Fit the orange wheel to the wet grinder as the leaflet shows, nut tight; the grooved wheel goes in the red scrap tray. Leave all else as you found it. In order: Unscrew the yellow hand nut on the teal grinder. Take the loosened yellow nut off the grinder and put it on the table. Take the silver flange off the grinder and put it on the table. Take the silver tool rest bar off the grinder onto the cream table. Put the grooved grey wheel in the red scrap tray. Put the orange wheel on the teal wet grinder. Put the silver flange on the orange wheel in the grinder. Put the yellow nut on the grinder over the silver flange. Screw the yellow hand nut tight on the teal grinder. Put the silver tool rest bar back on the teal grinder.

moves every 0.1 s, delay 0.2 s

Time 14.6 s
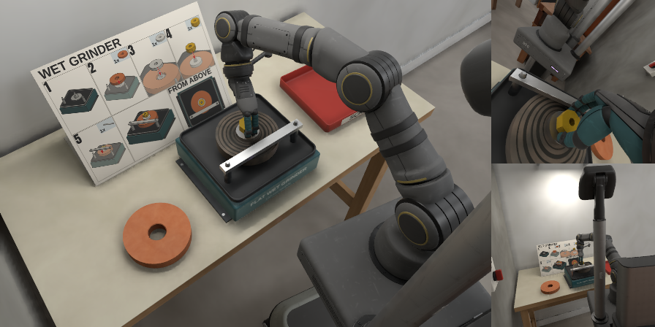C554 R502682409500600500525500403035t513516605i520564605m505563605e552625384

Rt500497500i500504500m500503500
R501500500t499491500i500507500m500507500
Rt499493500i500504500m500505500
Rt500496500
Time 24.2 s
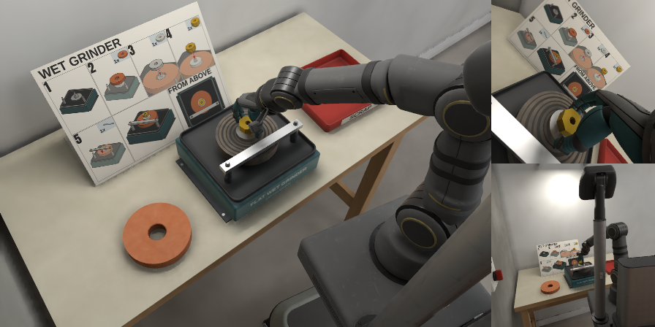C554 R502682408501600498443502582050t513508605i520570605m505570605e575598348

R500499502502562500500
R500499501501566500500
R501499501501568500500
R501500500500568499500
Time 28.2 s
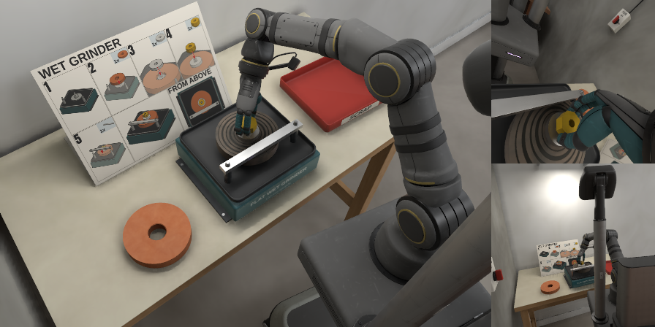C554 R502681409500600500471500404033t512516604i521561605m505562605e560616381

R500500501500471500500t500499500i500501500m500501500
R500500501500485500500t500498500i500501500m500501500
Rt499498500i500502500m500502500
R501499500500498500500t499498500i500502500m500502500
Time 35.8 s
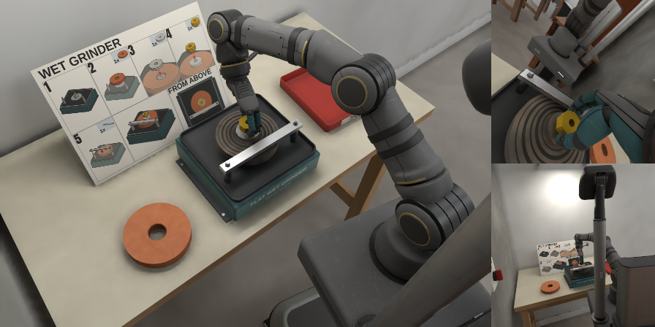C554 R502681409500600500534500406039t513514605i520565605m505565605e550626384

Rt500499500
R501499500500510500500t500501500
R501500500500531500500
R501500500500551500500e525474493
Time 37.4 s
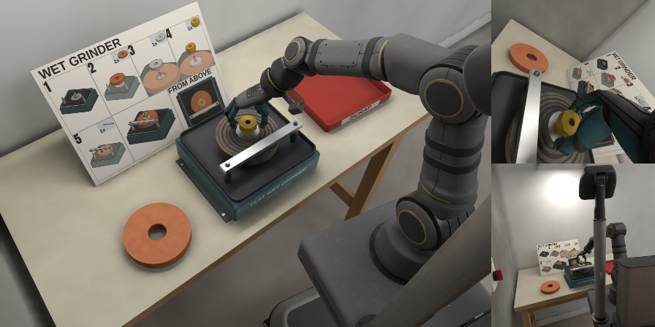C554 R502681409501600499401501515050t513507605i520570605m505571605e574599355

R499499500501535501500
R499499500500534501500
R499499500500536500500
R500499501501540500500
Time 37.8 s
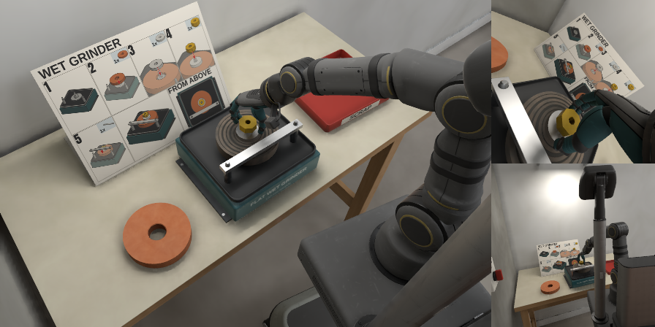C554 R502681409501600499421501562050t513507605i520570605m505571605e576598349

R500498503501543500500
R500498503502549500500
R501499503501556500500
R501499502501563500500
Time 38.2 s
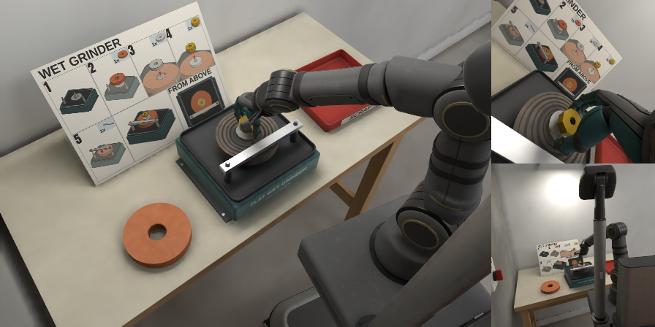C554 R502681408500600499456501590050t513507605i520570605m505571605e574598348

R500499501501566500500
R500500500501568499500
R500501499500568499500i500499500m500499500
R501501500500568499500t500506500i500494500m500494500
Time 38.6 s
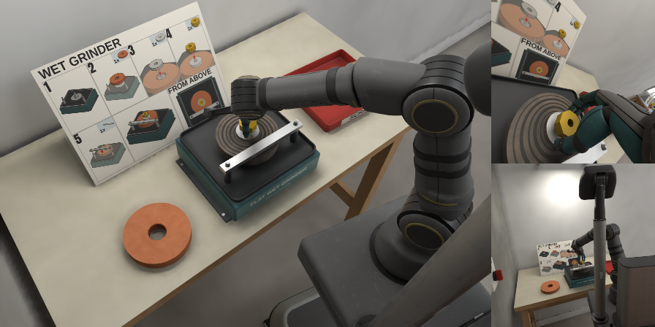C554 R502681409499600499525501597050t513507605i520570605m505571605e564601353

R501500500500567499500t500512500i500489500m500489500
R501500500499557499500t500506500i499497500m500497500
R500499499499542499500t502518497i499492499m500493498
R501499500499525500500t503531490i498487496m499487495
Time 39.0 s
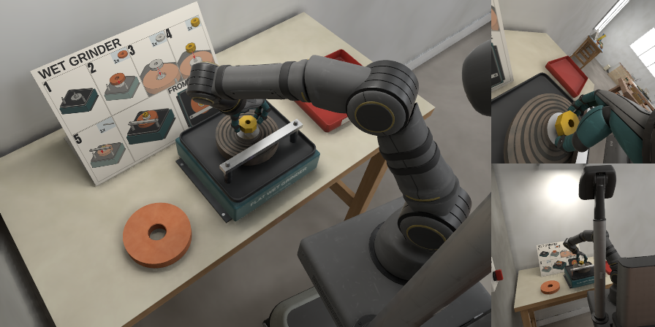C554 R502681409499600501588500548040t512512605i520565605m505565605e548611361

R501499500500512500500t504537485i498481494m499483493
R502499500500490500500
R502499500500465500500t504537484i498478494m500480493
R502498500500445500500t503535486i498479495m500481494
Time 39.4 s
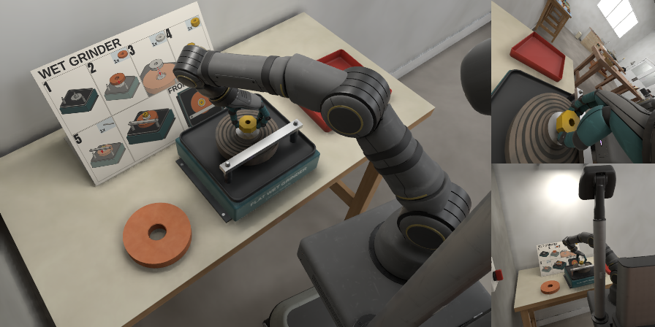C554 R501681409500600500599500511032t513518604i520562605m505562604e542618365

R502498500500436500500t502532488i498482495m500484495
R502499501500432500500t501528491i497486497m500487496
R502499501500431500500t500520495i497490498m500491498
R502499500500431500500t499515497i498493499m500493499
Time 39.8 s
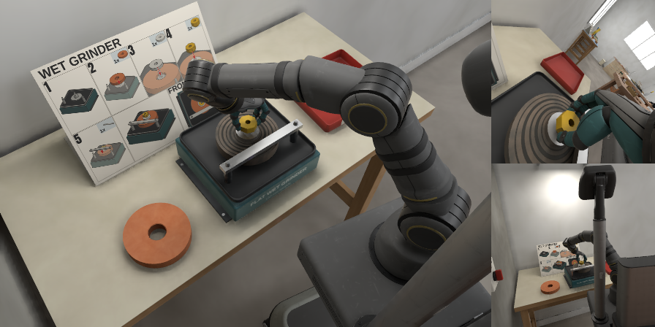C554 R502681409500600500582500558032t513517605i521561605m505561605e550610360

R502500500500431500500t499511498i499495499m500496499
R502500500500433500500t499509498i499496499m501497499
R502500500500436500500t498510498
R502500500500441500500t499516496i499492498m500494498
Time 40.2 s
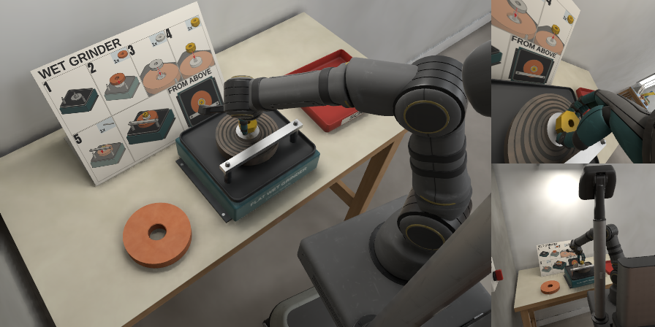C554 R501681409500600500515500599033t513515605i520561605m505561605e565601352

R502500500500450500500t499523494i499488497m500490497
R502500500501458501500t500530490i498483496m500485495
R502500501501463501500t500530490
R502500501501464501500
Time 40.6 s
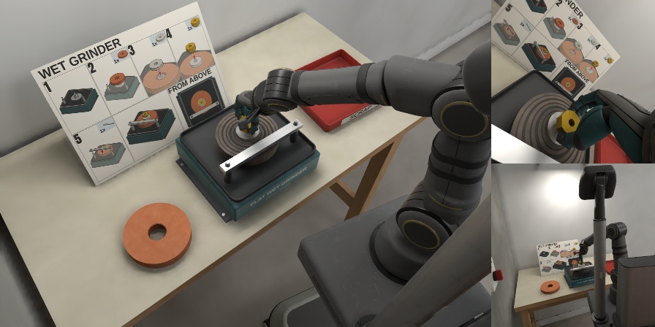C554 R502681409501600499447502585033t513517604i521562605m505562605e575598348

R502500502501463500500t501528491m499485495
R501499502501461501500t501526492i498485497m499486496
R501499502501459501500t501523493i498487497m499487496
R501499502500452501500t500521494i498488497m500488497
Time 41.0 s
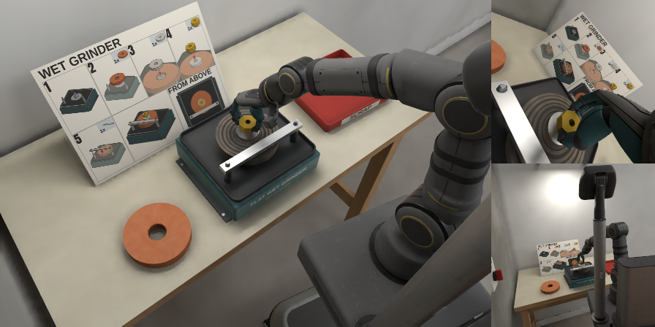C554 R502681408501600499417501555032t512517604i521562605m506562605e576598349

R501500502500443501500t500519495i498489497m500490497
R501499502500436501500t500518495
R501499502500433502500t500518496i498491498m500491498
R501499502500432502500
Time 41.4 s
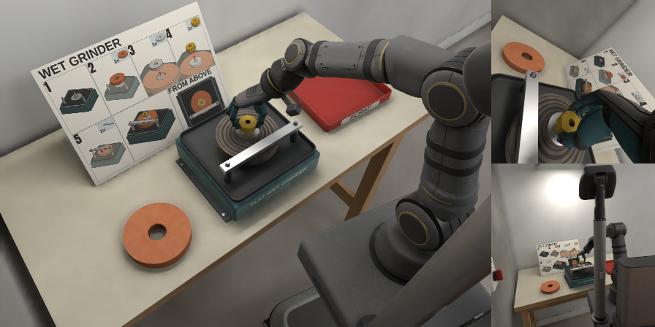C554 R502681408501600499400501504032t512517604i521561605m505562605e573600357

R501500501500432501500t500520495i498490498
R501500501501432501500m500491497
R500500501500432501500
R500500501500432501500t500522495i499489498m500490497
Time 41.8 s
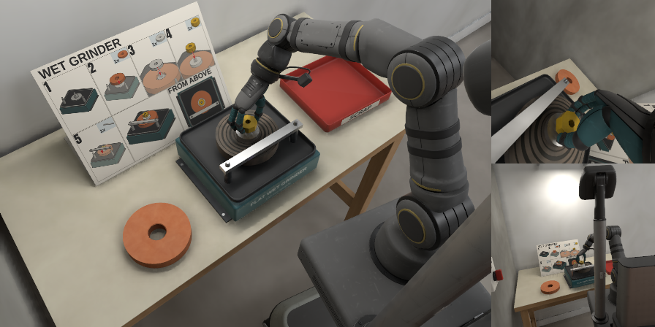C554 R502681409500600500428500431033t513516604i520561605m505562605e566608373

R500500501500434500500t499518496i499491498m500492498
R500500501500446500500t500507499i499497499m500497499
R500500501500461500500t500499500i499500500m500501500
R500500500500478500500t500499500i500501500
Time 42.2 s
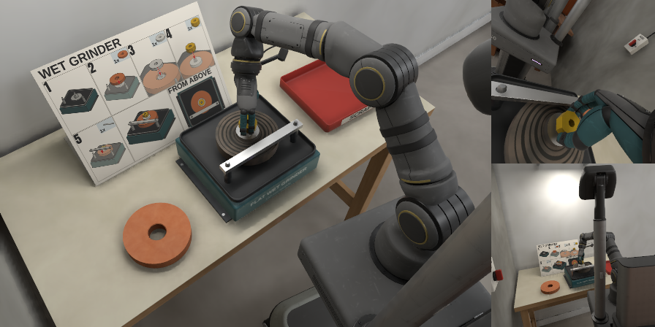C554 R502680409500600500499500400033t512516604i520561605m505562605e555621383

R500500500500489500500t499498500i500501500m500501500
Rt499498500i500502500m500502500
Rt499495500i500505500m500505500
Rt499493500i500507500m500507500
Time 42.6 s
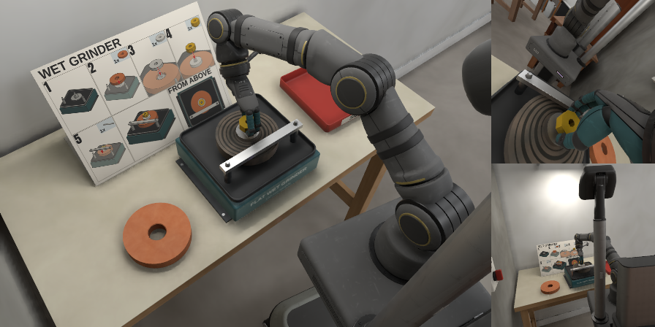C554 R502681409501600500534500406037t513514605i520563605m505563605e550626383

Rt500495500i500505500
Rt500498500
R501499501500505501500
R501500501500525501500
